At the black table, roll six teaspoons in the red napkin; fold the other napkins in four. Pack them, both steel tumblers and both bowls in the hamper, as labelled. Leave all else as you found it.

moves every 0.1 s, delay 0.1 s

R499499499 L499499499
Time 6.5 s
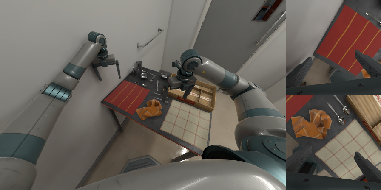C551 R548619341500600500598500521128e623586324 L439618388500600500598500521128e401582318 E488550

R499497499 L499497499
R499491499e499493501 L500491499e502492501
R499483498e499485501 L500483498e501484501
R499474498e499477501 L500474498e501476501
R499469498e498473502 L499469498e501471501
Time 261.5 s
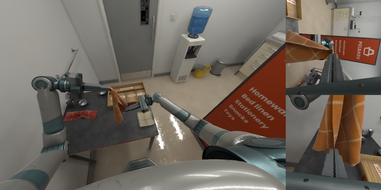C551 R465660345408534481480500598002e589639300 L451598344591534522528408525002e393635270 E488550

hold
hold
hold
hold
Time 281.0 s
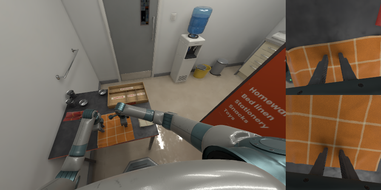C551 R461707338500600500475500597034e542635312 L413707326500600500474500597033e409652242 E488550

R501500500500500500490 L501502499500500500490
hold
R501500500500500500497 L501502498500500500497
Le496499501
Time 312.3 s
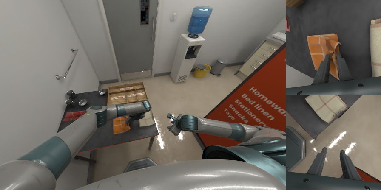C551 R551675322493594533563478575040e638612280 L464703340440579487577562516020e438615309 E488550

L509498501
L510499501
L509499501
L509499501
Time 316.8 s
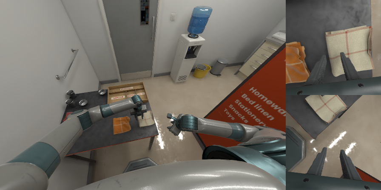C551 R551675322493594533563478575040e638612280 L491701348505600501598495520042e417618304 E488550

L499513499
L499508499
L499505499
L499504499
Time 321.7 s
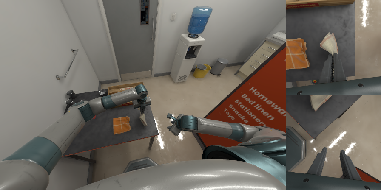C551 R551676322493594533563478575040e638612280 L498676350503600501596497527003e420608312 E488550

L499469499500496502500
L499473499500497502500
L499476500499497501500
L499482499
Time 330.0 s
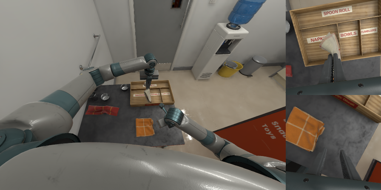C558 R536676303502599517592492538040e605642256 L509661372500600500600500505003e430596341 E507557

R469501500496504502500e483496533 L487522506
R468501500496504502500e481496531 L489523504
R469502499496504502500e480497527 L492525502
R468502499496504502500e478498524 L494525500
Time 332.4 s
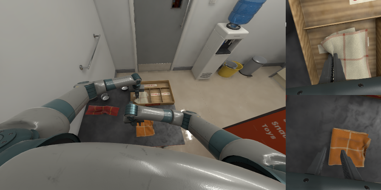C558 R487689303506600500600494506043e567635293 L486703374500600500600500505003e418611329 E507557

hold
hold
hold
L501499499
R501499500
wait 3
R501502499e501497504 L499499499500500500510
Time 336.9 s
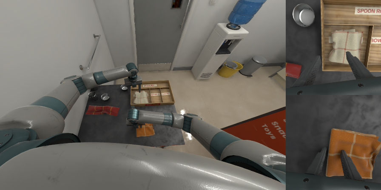C558 R489706303505600500600495506043e569637290 L481677371501600500597499523076e407602331 E507557

hold
R502499499500500500495 L504503501501501501492
R503499499500500500489 L508508502501503501479
R504499499 L513515504500505500500
R505500500500500500494 L516520505500506500485
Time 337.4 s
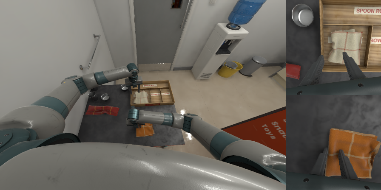C558 R490705303506600500600494506032e570637290 L482678372500600500598500521055e408603331 E507557

R505500500 L519523506500507500500
R505500500500500500495 L520524507501508500485
R505500499 L521524507501508500500
R505500499500500500493 L520525507501507500497
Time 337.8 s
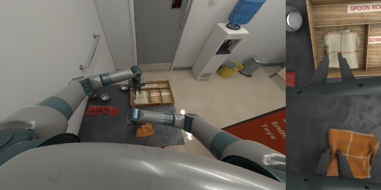C558 R491705303506600500600494506021e571637290 L488686374500600500599500514025e415605332 E507557

R505500499 L516525504500506500500
R505500499500500500495 L511525503
R505500499 L505522501
R505500499500500500494 L502519500501501500500e509505498
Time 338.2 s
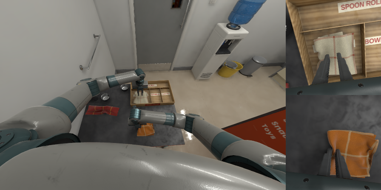C558 R492705303506600500600494506012e572637290 L493694376500600499600500506022e423609332 E507557

R505500499 L500515500
R505500499 L501511499
L500508499
L501505499
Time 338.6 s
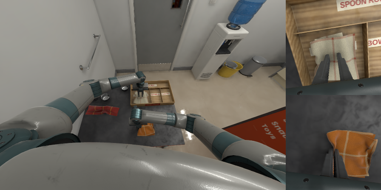C558 R494705303505600500600495506004e573637289 L494701376500600500600500505022e426610331 E507557

L500503499
L500502499500500500513
hold
hold
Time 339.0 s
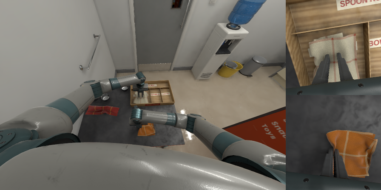C558 R494705303505600500600495506004e574637289 L494702376500600500600500505026e426611331 E507557

hold
L501499499500500500513
hold
L500499499500500500513
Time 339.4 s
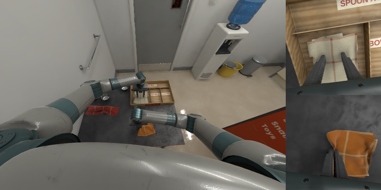C558 R494705303506600500600494506004e574637289 L494703376500600500600500505048e426611331 E507557

hold
L500499499500500500513
hold
L501499499500500500514
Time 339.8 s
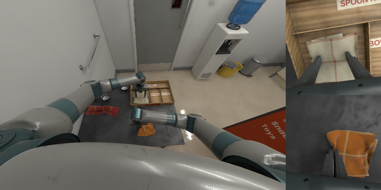C558 R494705303506600500600494506004e574637289 L494703376500600500600500505074e426611331 E507557

hold
L500499499501500500513
hold
L500499499500500500513
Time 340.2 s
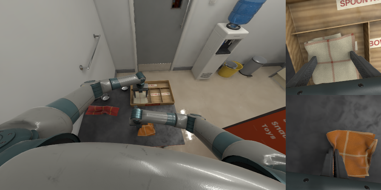C558 R494705303506600500600494506004e574637289 L494703376500600500600500505100e426611331 E507557

L500499499
L500499499500500500513
hold
hold
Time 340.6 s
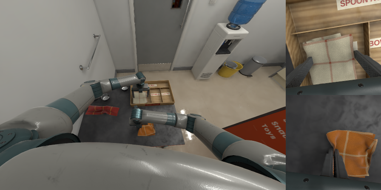C558 R494705303506600500600494506004e574637289 L494703376500600500600500505126e426611331 E507557

hold
hold
hold
R502494499e503497505 L501496499
R503487500 L501493499
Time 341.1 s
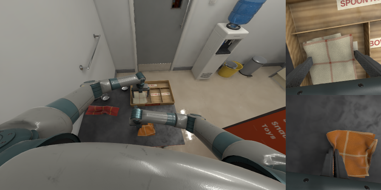C558 R494705303506600500600494506004e574637289 L494703376500600500600500505126e426611331 E507557

R505477500 L501490499
R505470501 L500489499
R506466501 L500488499
R506464501e506490513 L499486498500500500497
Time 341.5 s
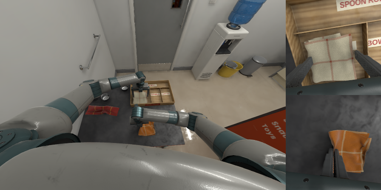C558 R495698304505600500600495505004e575635291 L494700376500600500600500505126e425610331 E507557

R506464502e507484519 L499482498
R507464504500500501500e508477526 L499478498
R507465506e510471531 L498474499
R507465506500500501500e510468532 L498472498500499500494
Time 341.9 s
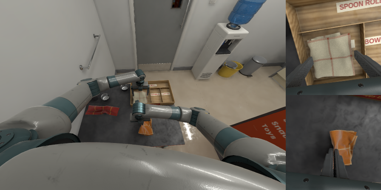C558 R497686305505600500600495506004e577631297 L494694376500600500600500505123e423608332 E507557

R506464507500500501500e509466533 L496472497500498500500
R506464506500500501500e509464532 L494473496500497500489
R506465507499500502500e510463531 L490475495500495500500
R506465506e510461529 L487477494499493500492
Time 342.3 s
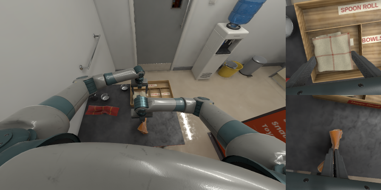C558 R499674307503600501600497506004e581620307 L492685375500600501600500508106e419605333 E507557

R506466506e509460528 L486481494499492500500
R506468506500500501500e508460525 L486484494499492500495
R505472505e508468519 L488487494500493500500
R504476504499500501500e507477513 L490488495500494501497
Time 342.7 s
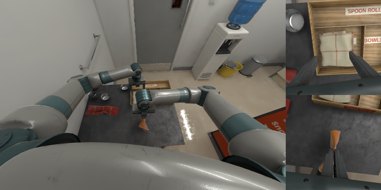C558 R501663310501600501600499506004e583607317 L487679374501600500599499517094e414603333 E507557

R503481502499500501500 L492490495500495501500
R503486502 L494492497500496500500
R502491501
hold
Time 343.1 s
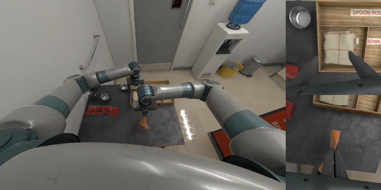C558 R502657311500600500600500506004e585600320 L484675373500600500597500522091e410602332 E507557

hold
hold
hold
hold
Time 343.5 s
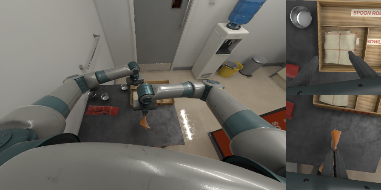C558 R502656311500600500600500506004e585600321 L484675373501600500597499523091e409602332 E507557

hold
hold
hold
hold
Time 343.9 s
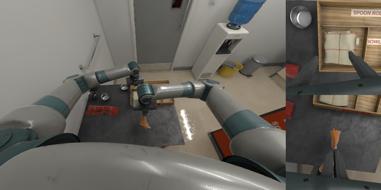C558 R502656311500600500600500506004e585600321 L484675373500600500597499523091e409602332 E507557

hold
hold
hold
hold
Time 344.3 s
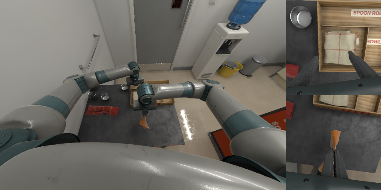C558 R502656311500600500600500506004e585600321 L484675373500600500597499523091e409602332 E507557

hold
hold
hold
hold
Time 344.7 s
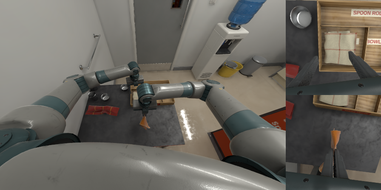C558 R502656311500600500600500506004e585600321 L484675373500600500597499523091e409602332 E507557

hold
hold
L501499498
L503498498
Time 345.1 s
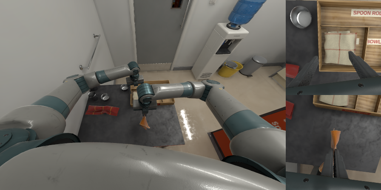C558 R502656311500600500600500506004e585600321 L484675373500600500597499523091e409602332 E507557

L505497498500500499500
L509496497501499497500e504508497
L511495497501498496500e504513493
L514495496502498495500e505519489
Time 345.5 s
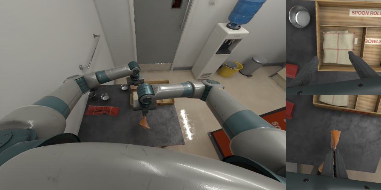C558 R502656311500600500600500506004e585600321 L486675372502600501597498523091e410602332 E507557

L515493497502497494500e506520488
L516493497502496493500e506524485
L515491498502495492500e506526482
L513491499503494491500e506529479
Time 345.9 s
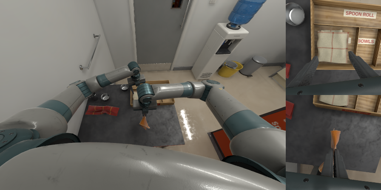C558 R502656311500600500600500506004e585600321 L491673372509600503596490527091e411609328 E507557

L509490500503492491500e506531476
L503490501503490491500e505533473
L497490502503488492500e506534470
L489492503503486492500e505534466
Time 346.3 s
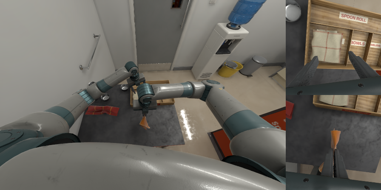C558 R502656311500600500600500506004e585600321 L493670372520598507591479535091e412619320 E507557

L481495504503483493500e505534463
L472497504503481493500e504533460
L463501502502480494500e504532458
L454504500501479496500e504531456
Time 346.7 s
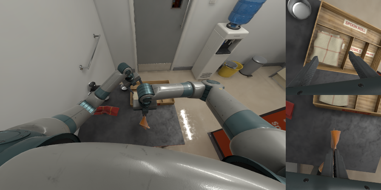C558 R502656311500600500600500506004e585600321 L487668374526595514581470551091e414631308 E507557

L446508497500477498500e503529455
L439511492499476499500e503526454
L433514487499476500500e502524453
L428516482498476501500e502521452
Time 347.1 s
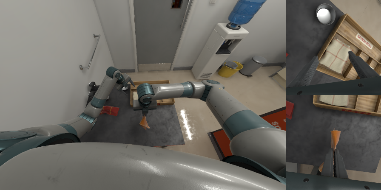C558 R502657311500600500600500506004e585600321 L469671373526594521563467570091e414641293 E507557

L426518476497476503500e502519453
L425519471496476504500e502516455
L427519467496477505500e501513457
L430517464496478505500e501511460
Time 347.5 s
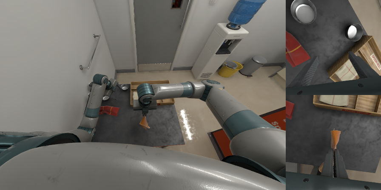C558 R502657311500600500600500506004e585600321 L443677365518596523542471586091e414648276 E507557

L435515463495480506500e501508463
L440513462495482506500e500507468
L448511464495484506500e500505472
L456509466496486505500e500504475
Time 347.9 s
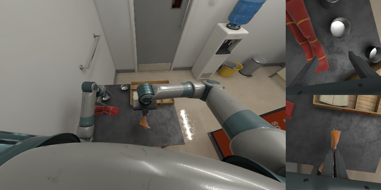C558 R502657312500600500600500506004e585600321 L421682353507597521522478595091e414651262 E507557

L464507472497489504500e500502480
L473504478497492503500e500501486
L482503484498494503500e500501492
L491501491e500500497
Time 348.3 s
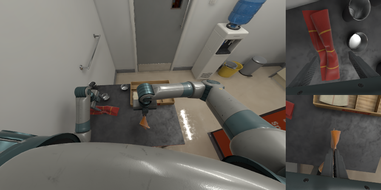C558 R502657312500600500600500506004e586600321 L409685344501598518510482598091e414652254 E507557

L497500495e500500499
Le500500502
hold
hold
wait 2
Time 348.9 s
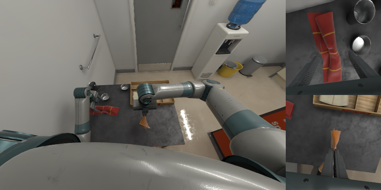C558 R502656312500600500600500506004e585600321 L408685342499598517509483598091e414652253 E507557

R502499505 L500503499498500500500
R503499512 L500507498496500500500
R504499521 L500511498494500500500
R504499527 L500512497493500500503
R504498530 L500512498493500499500
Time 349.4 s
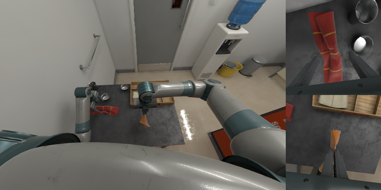C558 R503656315501600500600499506004e586599322 L407687342499599514508486599091e414652254 E507557

R504498531 L500512497494500499500
R505498530 L500513497494500499500
R505498530 L500513497495500500500
R505498530 L500514498495500500500
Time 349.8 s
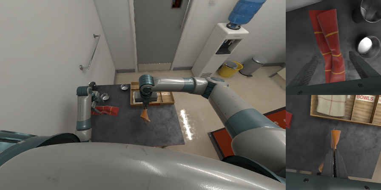C558 R504656325501600499600500506004e588596322 L407692341500600506508494599094e414652257 E507557

R505498531 L500514498496500500500
R505498531 L501514499
R505498531 L501515498
R504498530 L501516499
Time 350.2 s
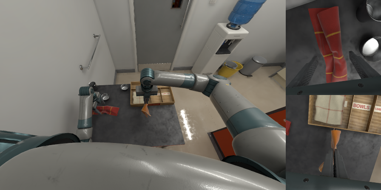C558 R506656336500600499600500506004e589593323 L407697341500600501508499600094e414652259 E507557

R504498530e499490505 L500516498
R504498530e498489505 L500514499
R505498531 L501511499
R505498531 L501507499
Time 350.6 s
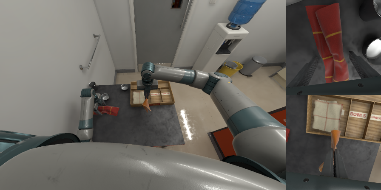C558 R507655347500600499600500506004e588590325 L407703341500600500508500600094e415652258 E507557

R505498531
R505498530
R505499530
R504500530
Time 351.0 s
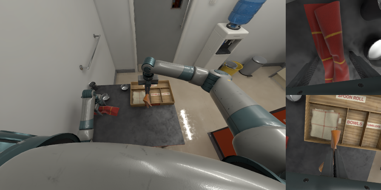C558 R508655357500600499600500506004e587588326 L407705341500600500508499600094e415652257 E507557

R503502530
R502504530
R502506529
R501508524
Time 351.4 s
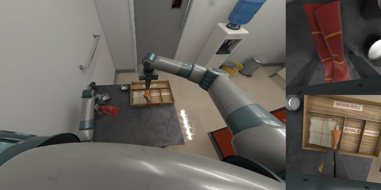C558 R509656368500600499600500506004e584586328 L407705341500600501508499600094e415652257 E507557

R500512517
R498518509
R496524503
R492527500e487512498
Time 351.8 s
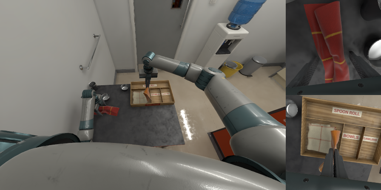C558 R509660375500600499600500506004e580587328 L407705341500600501508499600094e415652257 E507557

R490528499e485512498
R487527498e482512498
R484526497e479513497
R483525498e477513497
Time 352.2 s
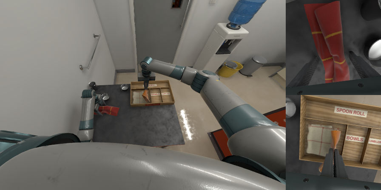C558 R506670375500600499600500506004e575591328 L407705341500600501508499600094e415652257 E507557

R482524498e477512497
R482525498
R481524498
R482524498
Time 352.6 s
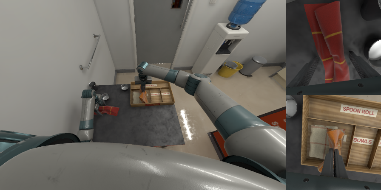C558 R500678375500600499600500506004e568595327 L407705341500600501508499600094e415652257 E507557

R481524497
R482525497
R483524498
R483525498
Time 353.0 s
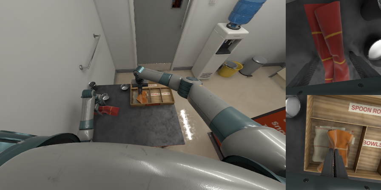C558 R493687375500600499600500506004e559599325 L407705341500600501508499600094e416652257 E507557

R485524498
R486522498
R490520498
R493515499
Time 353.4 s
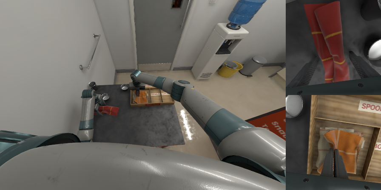C558 R488696374500600499600500506004e550603322 L407705341500600501508499600094e416652257 E507557

R496511498
R498507498
hold
R500500499
